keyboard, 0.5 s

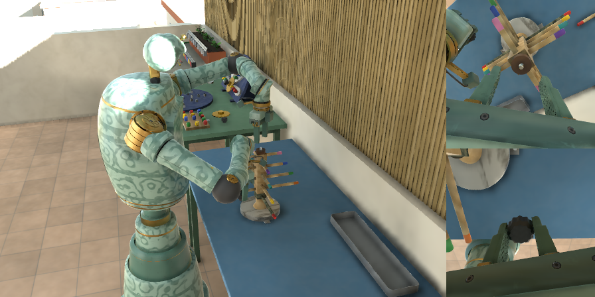R 48 899 1429, -1 100 -2, 45 -1 -89, 34. L 130 711 1557, -1 100 0, 52 1 85, 58. Base. Camera 1058, -1 44 90, 100 3 0

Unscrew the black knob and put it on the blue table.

R> a7 f60 s9 e21 x10
